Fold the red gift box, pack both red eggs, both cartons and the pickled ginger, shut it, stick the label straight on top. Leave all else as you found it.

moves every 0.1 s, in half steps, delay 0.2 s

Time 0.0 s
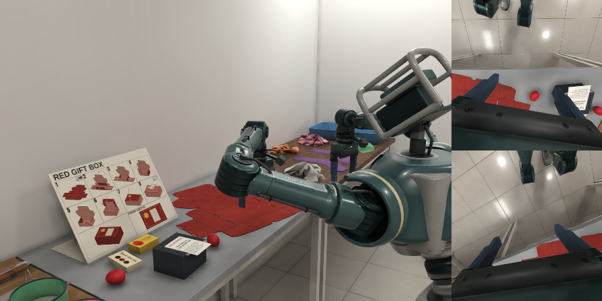C513 R602610603500600500425500434110e673568622 L517608542500600501425501434110e500564469

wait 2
R497502495498502502500
R492502489493506505500
R489504480489508506500
R484504473483512508500
R477504464478518511500
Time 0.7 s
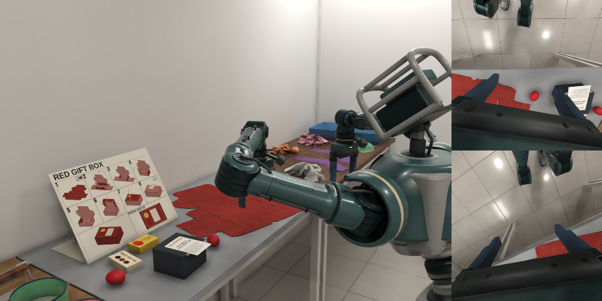C513 R601611602498600496423496436110e673568622 L517608542500600501425501434110e500564469

R473502460474522512500e506506501
R470498453468524514500e506508501
R465492446462528513500e506508501
R460486442456534512500
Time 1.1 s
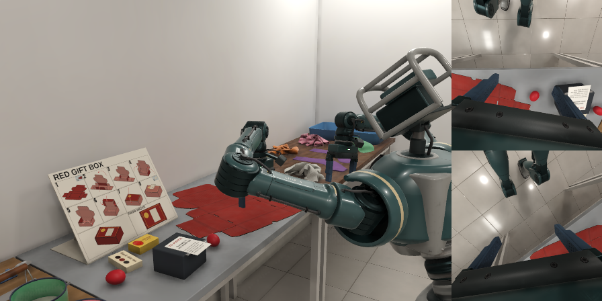C513 R596611594488597480416479450110e674570623 L517608542500600501425501434110e500564469

R456476441450540511500
R454466443444544510500
R451456448438548507500
R448448456433550502500e510516501
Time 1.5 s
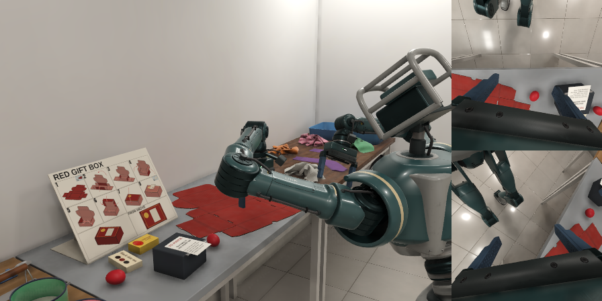C513 R587607581471583453409460486110e675573623 L517608542500600501425501434110e500565469

R444438466425552499500e508516501
R442430480420556494500e510520501
R443426500414556492500e512520500
R443424520407556489500
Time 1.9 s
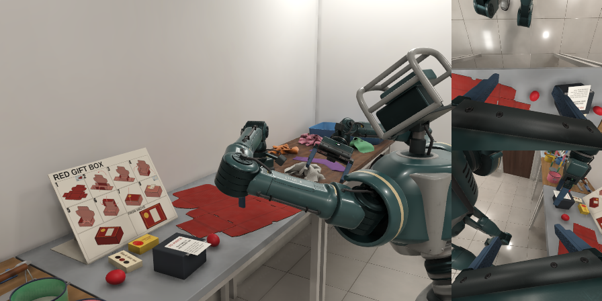C513 R576597572450557434413465535110e676577624 L517608542500600501425501434110e500564469

R443428542401558484500
R448438565398558481500
R453450586394556481500
R460468605392556480500
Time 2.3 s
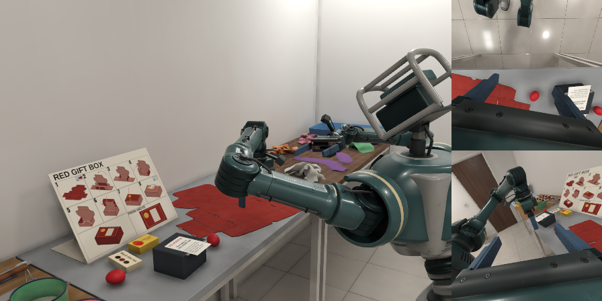C513 R562579578421512440444524579110e678581624 L517608542500600501425501434110e500565469

R468490621390556480500
R481514629388556480500
R495538631387556482500e513516496
R508554626389558484500e508516497
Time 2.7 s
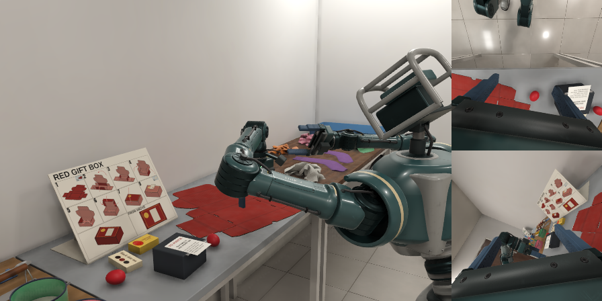C513 R554574602403491480482587545110e681586623 L517608542500600501425501434110e500565469

R518562616393558485500e502512500
R524570596397558485500e498502502 Le500498500
R529574577401558488500e490496503 Le500502500
R534572556407556487500
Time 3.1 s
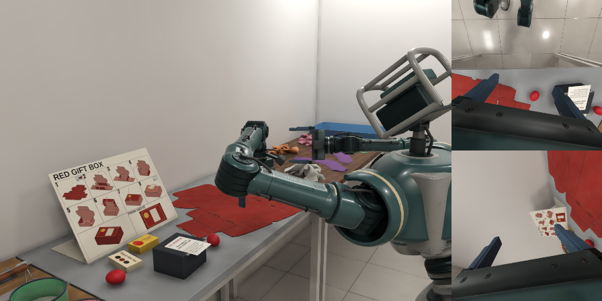C513 R557586629404507526498594467110e683589623 L517607542500600501425501434110e500564469

R539572536412554483500
R546574517418550482500
R551574497426548479500
R555568484433546476500
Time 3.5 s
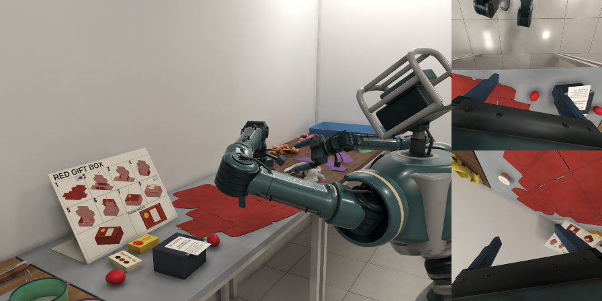C513 R565603639423544546481552417110e681588624 L517608542500600501425501434110e500564469

R559558472437544473500
R560548462443540472500
R559540454450536470500
R559530454456532469500
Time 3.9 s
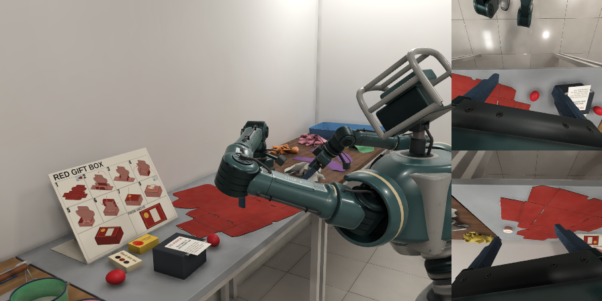C513 R577617635449578537456513411110e678587624 L517608542500600501425501434110e500564469

R555520453464528471500
R551512455470524471500
R546506460473520474500
R543502466477518476500
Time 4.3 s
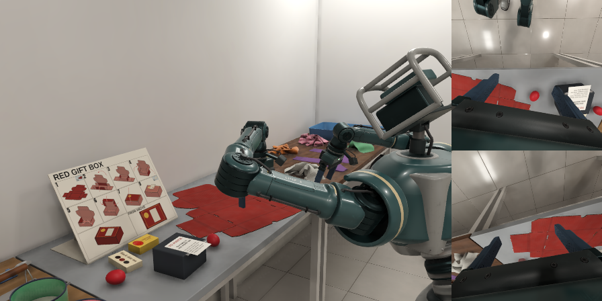C513 R590622624475595519437499423110e676586625 L517608542500600501425501434110e500564469

R537498469481514479500
R530496474486510482500
R523496481490506486500
R516498488493504491500
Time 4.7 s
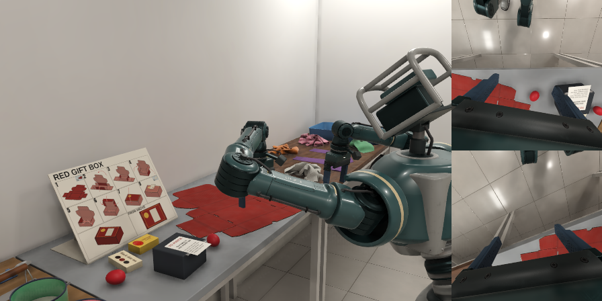C513 R599622617494600505427499432110e674585625 L517608542500600501425501434110e500564469

R509498493495502495500
R503500496498502498500
hold
R500500500
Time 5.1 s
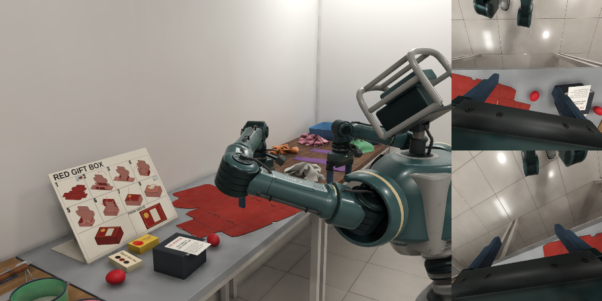C513 R602622615500600500425500434110e674584625 L517608542500600501425501434110e500564469

hold
hold
R500492500e500492500 L500492500e500492500
R500478500e500478500 L500476500e500478500
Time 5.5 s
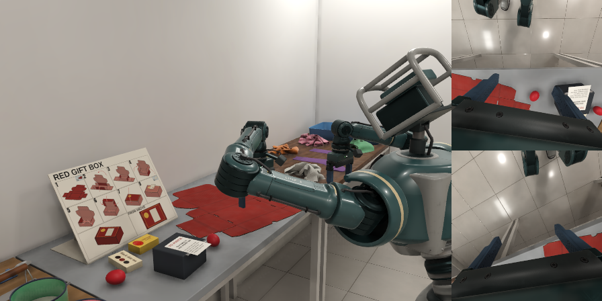C513 R602622615500600500425500434110e674584625 L517608542500600501425501434110e500564469

R500462500e500464500 L500460500e500464500
R500450500e498456500 L500452500e502456500
R500452500e498458500 L500454500e502458500
R500464500e498464500 L500462500e500464500
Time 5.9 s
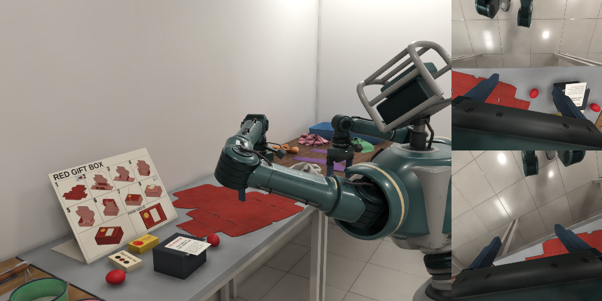C513 R602615615500600500425500434110e674580625 L517601542500600501425501434110e500560469

R500466500e500464500 L500464500e500464500
R500464500e500464500 L500466500e500464500
R500466500e500464500 L500466500e500464500
R500476500e502468500 L500474500e498468500
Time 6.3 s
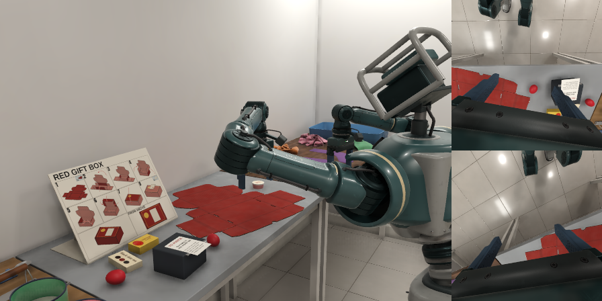C513 R602606614500600500425500434110e673571625 L517592542500600501425501434110e501551469

Re502480500 Le498480500
hold
R500500500
hold
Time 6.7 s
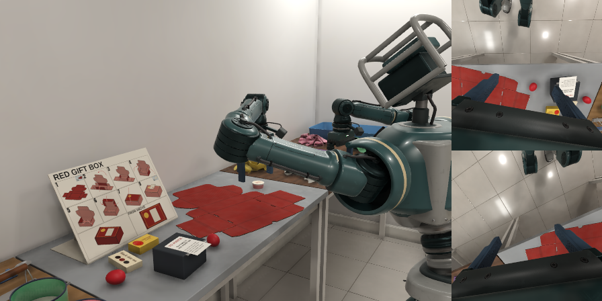C513 R602602614500600500425500434110e674564625 L517588542500600501425501434110e500544469

hold
B501500500
B509501499
B523502498
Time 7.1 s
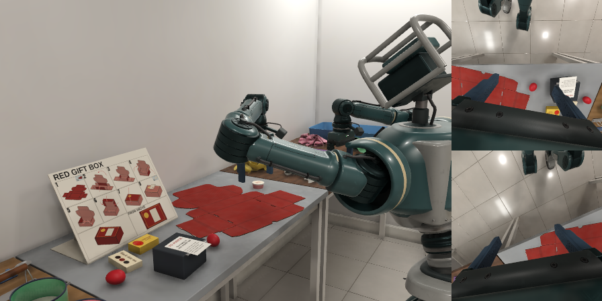C513 R602602614500600500425500434110e674564625 L517588542500600501425501434110e500545469

B538503497
B549504495
B555505495
B556505495
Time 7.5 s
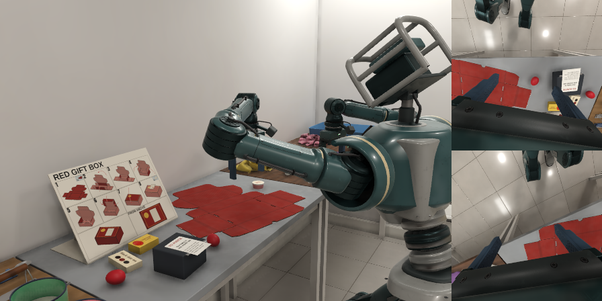C513 R594602623500600500424500435110e668564631 L509588551500600501424501434110e494545476

B552504495
B544504495
B533503497
B519502499
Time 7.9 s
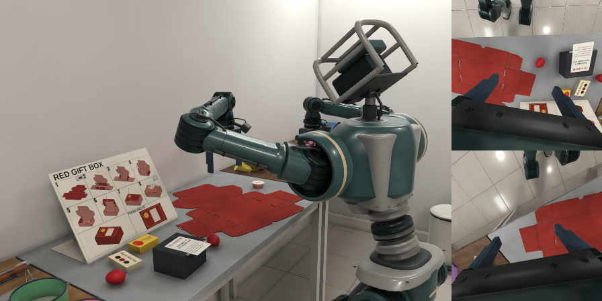C513 R579602640500600500423500436110e653564647 L492588570500600501423501436110e476545495

hold
hold
hold
hold
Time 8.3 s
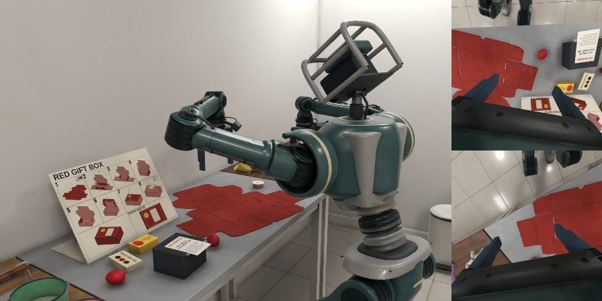C513 R574602645500600500423500436110e646564654 L488588575500600501423501436110e468545503

hold
hold
R471526530504500503460 L475534531504500503460
R442550562505500505460 L451568562505500505460
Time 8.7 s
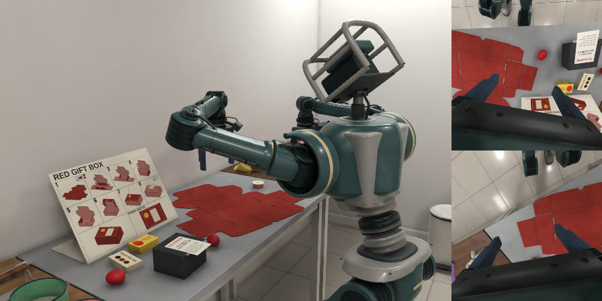C513 R574602645500600500423500436110e646564653 L488588575500600501423501436110e469545502

R431562575505500505460 L439582574505500505460
R433560573507500505460 L441580572507500507460
R433560571509500507460 L441578572507500507460e500524555
R433560573507500507460 L441578572507500507460
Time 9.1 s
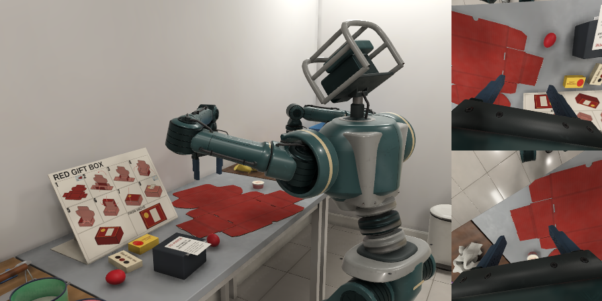C513 R562613658497600504423500436083e639568655 L478602587498600504423501436083e468549509

R433560575507500507460e441520500 L441578574507500507460
R431560573509500505460e434516496 L441580574507500507460
R433562569509500505460 L441580572507500507460
R440566564507500507460 L446580567507500507460
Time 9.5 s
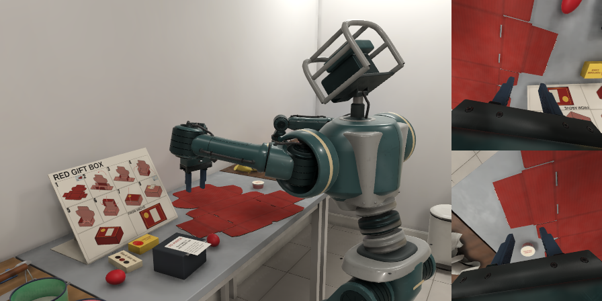C513 R548626673492599509423500436047e627573655 L465619603493599508424500436047e468556522

R459574547505500505466 L460582551507500505467
R478578525 L475584531505500505500
R490568511 L488576514e509538520
R496552501 L497560504e506524513
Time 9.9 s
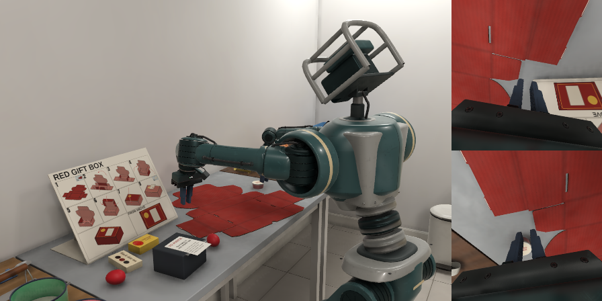C513 R537641685490599513423500436011e614579653 L455637615490599512424500435011e471566535

R500536500 L500542500
R500526500 L500530500
R500516500 L500516500
hold
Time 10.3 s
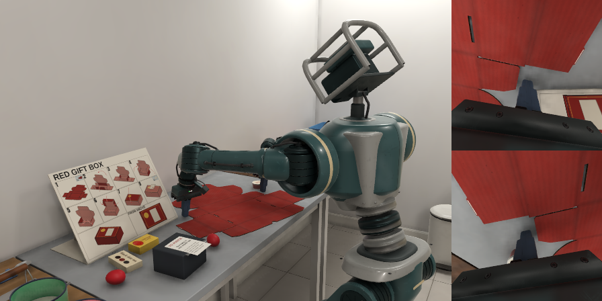C513 R536651686489599513423500436000e611585651 L454649617489598513424500435000e473573538

hold
R494508497 L505504507
R487504494 L512502514
R483502490 L516502516
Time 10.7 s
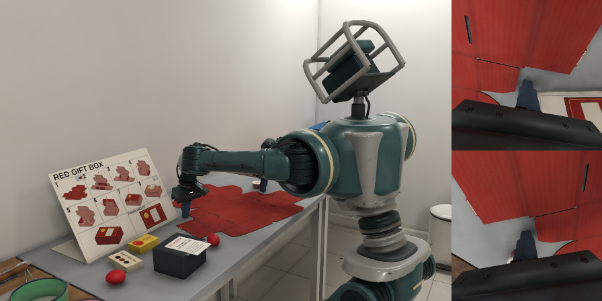C513 R536651686489598514423500436000e611585651 L454650616488598513424500435000e473574538

R483502490 L512502512
R485502490 L511502510
R489500492 L511502510
R489496492 L511496510
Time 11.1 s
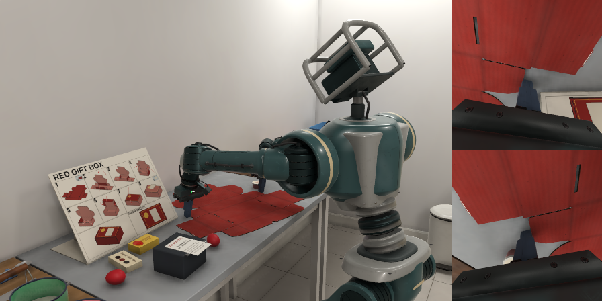C513 R534651684490599514423501436000e609585651 L456650619488598513424499435000e474574540

R489488492 L511488510
R489478490 L513478510
R488470488 L515472510
R484468486497498504500e495480503 L516468512
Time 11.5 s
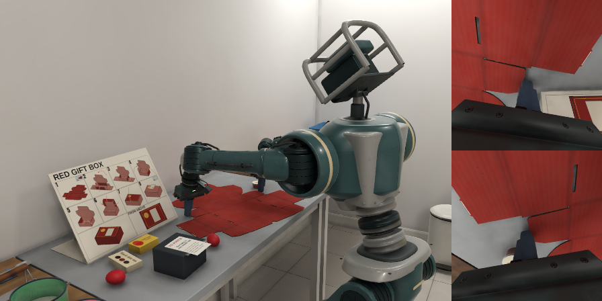C513 R534650684491599514423502437000e608585651 L456649619487598512424498435000e474574541

R480468483 L520468517
R477468478495498507500 L523468520507500493500
R471470476490498513500 L529472524510500487500
R464478469488498514500e500500498 L536478529510502485500e503492505
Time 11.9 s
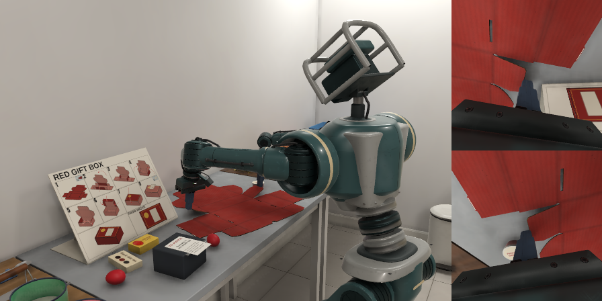C513 R532643683490598514423501436000e608581651 L458642620487598512424499435000e474571541

R457486463488498512500e486500496 L543486537510502485500e505496511
R448500456488498512500 L552500544510502485500e510506518
R453500463490502511500 L547502541510500489500
R455508461493500509500 L547506539509500493500
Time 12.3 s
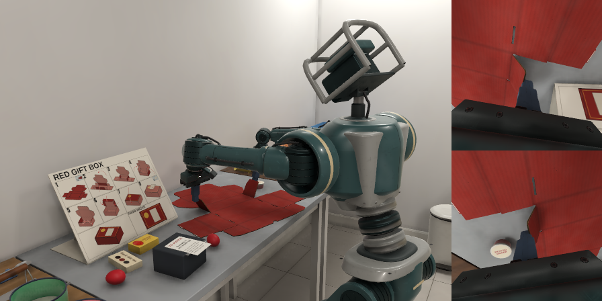C513 R526638678482598508424491436000e607580651 L464637625496598519424509436000e474569541

R459520464495500505500 L543518537505500495500
R462530468 L536530531
R469536475 L529536526
R478538483 L522540517
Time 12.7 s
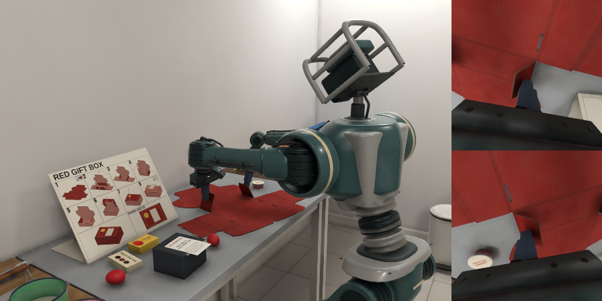C513 R515641669476597502424483437000e601583649 L475639635502597524425517436000e477572547

R486536488 L514538512
R493530493 L507530505
R496522497 L502520502
L500512500
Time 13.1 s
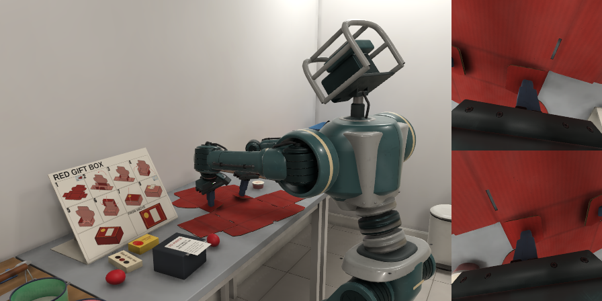C513 R511648665476597502424483437000e596587646 L479648638502597524425517436000e481576552

R498508500 L500508500
R500490500 L500488500e497486495
R502464500 L498462498e493470495
R509436507505500497500 L489436492497500506500
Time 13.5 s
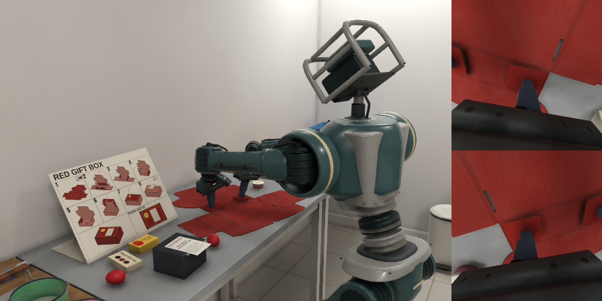C513 R511649665476597503424483437000e596587645 L479648638502597524425517436000e481577552

R518426515507500491500 L484428486493500509500
R518428517510500487500e501450506 L482426487490500511500
R512432512510500487500 L485430490490500513500
R507456505 L493458493493500509500
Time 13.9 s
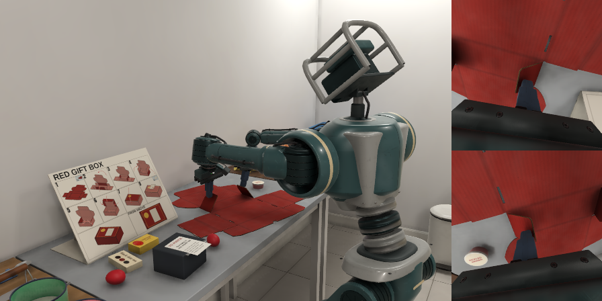C513 R513636667480598506424489436000e597581647 L477635636498598521424512436000e480570551

R502486500503500496500 L498488498
L498500502
hold
hold
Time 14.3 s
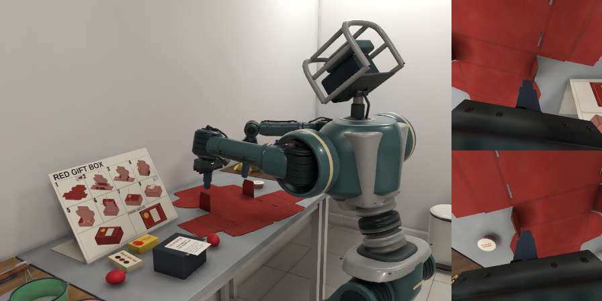C513 R515628668485598510423495436000e596575647 L476627635493598516424505436000e481564551

hold
hold
R498508473493500505500 L528504460500526498500
R494514447488500510500 L556508419498552498500e452486426
